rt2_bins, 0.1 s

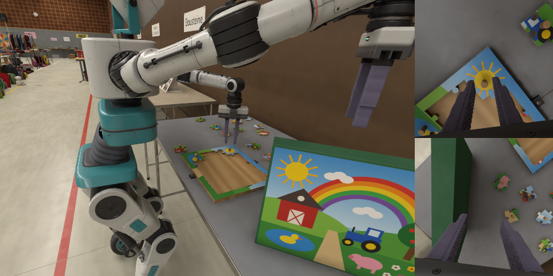R 457 -582 337, 1 0 -100, 75 66 0, 58. L 473 -82 65, 0 0 -100, 86 -51 0, 30. Base. Camera -20 -818 458, 41 82 -40, 90 -43 4

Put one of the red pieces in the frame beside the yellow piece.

0 136 136 113 129 129 128 140 135 139 131 128 127 128 147 128 128 128
